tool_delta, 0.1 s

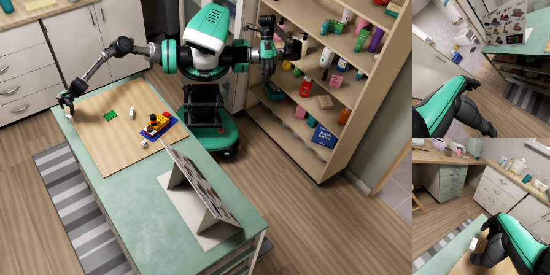R -684 1325 1243, -13 98 -17, -80 0 61, 38, tips 15 10 124, 15 83 125, 6 44 74, -10 40 66, -22 39 60. L 289 1135 1360, 0 100 -1, -6 1 100, 96, tips 15 12 123, 21 -106 124, 4 -106 125, -13 -107 122, -28 -104 102. Base. Camera 1412, 1 78 63, 100 -1 0

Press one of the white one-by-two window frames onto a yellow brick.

R499500505500500500499t500500500i500500500m500500500r500500500l500500500 L500500500500500500500t500500500
